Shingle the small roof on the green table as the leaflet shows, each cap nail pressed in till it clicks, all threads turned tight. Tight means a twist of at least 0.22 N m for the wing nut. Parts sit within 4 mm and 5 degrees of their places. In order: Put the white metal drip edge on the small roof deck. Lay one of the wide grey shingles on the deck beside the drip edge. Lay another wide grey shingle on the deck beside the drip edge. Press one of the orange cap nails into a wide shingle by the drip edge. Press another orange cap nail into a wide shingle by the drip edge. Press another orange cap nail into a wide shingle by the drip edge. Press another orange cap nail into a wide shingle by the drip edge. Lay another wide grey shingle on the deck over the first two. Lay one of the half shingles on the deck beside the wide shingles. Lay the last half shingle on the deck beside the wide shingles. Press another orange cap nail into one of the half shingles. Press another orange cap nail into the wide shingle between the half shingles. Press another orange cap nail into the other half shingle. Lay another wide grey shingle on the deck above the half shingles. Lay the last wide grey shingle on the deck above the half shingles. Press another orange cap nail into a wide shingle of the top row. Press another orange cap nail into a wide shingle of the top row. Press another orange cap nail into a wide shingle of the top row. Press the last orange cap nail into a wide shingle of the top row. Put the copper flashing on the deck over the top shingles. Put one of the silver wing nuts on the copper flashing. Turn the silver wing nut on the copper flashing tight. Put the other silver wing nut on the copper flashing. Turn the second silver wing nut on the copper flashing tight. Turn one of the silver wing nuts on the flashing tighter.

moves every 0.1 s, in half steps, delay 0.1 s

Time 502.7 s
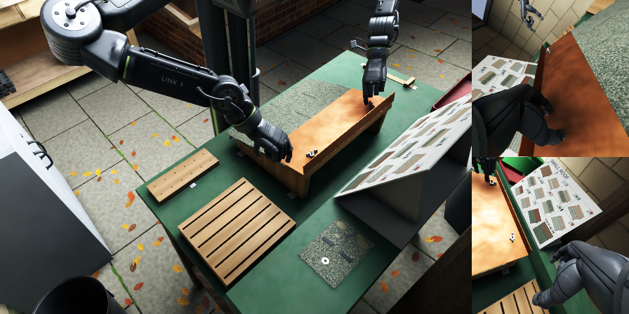C550 R509645369500600500595500467041t513503605i513576605m505536562r492534556l482533550e421566381 L591668445512598486541508591026t513487604i513434605m505464563r492466555l482468550e617592534

L517498508
L517498508
L519496506
L521498505i499503500
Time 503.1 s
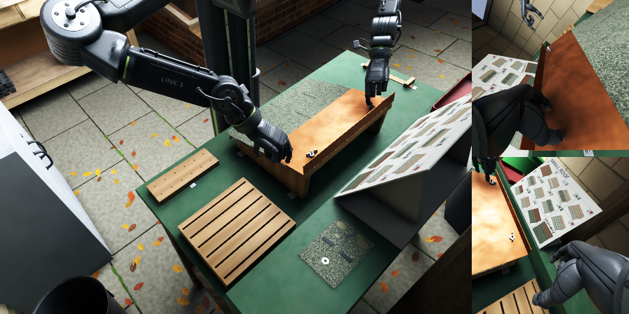C550 R509645369500600500595500467041t513503605i513576605m505536562r492534556l482533550e421566381 L592668446512598486541508591027t513487604i514431606m505464563r492466555l482468550e617590534

L522498503
Li498507499
L516498502i497508499
Li496510499
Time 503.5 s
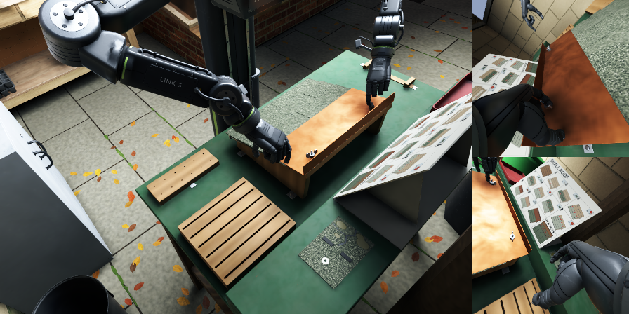C550 R509645369500600500595500467041t513503605i513576605m505536562r492534556l482533550e421566381 L593668446512598486542508590029t513487604i517428606m505464563r492466555l482468550e618589534

Li495511499
Li495513499
Li495514499
Li495515498
Li495516498
Li495517498
